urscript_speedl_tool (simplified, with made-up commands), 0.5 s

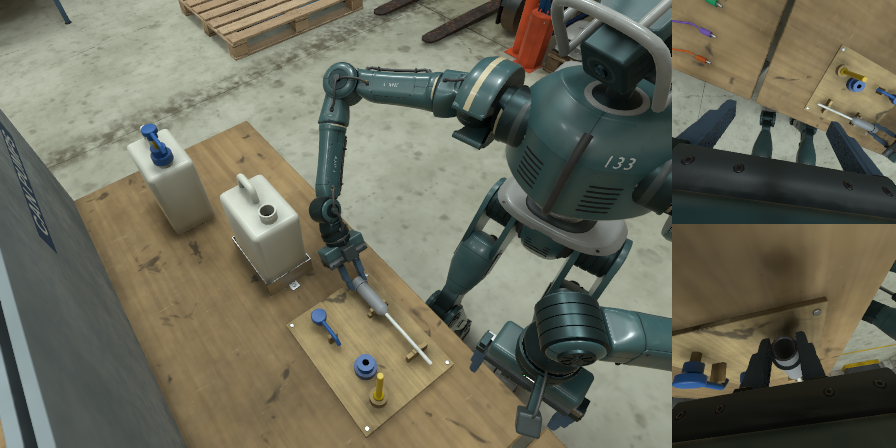R 4 959 568, 34 82 -46, 81 0 59, 29. L 222 639 193, 0 100 0, -74 0 67, 110. Base. Camera 1718, -4 78 62, 100 5 0

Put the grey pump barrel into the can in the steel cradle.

right: speedl(in_tool([-0.061, -0.011, -0.116, 0.01, 0.11, -0.13]), a=5)
right: rq_move(254)
left: speedl(in_tool([0.000, 0.000, 0.000, 0.00, 0.00, 0.00]), a=5)
left: rq_move(0)
set_base([0.000, 0.000, 0.000])
